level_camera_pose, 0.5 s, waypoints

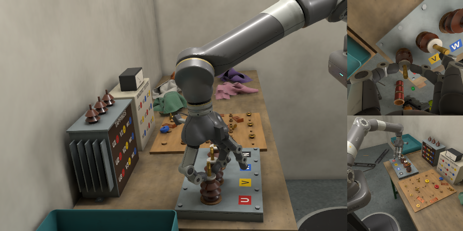R 43 470 795, 6 100 2, 78 -6 63, 24, tips 0 -26 158, 30 94 176, 0 21 161, -30 95 176. Camera 573, -4 35 94, 99 10 0
R511618449506600502578494563024t500500500i500500500m500500500r500500500

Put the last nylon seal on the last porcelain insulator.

R511617449505600502578495563029t500497500m500503500r500501500
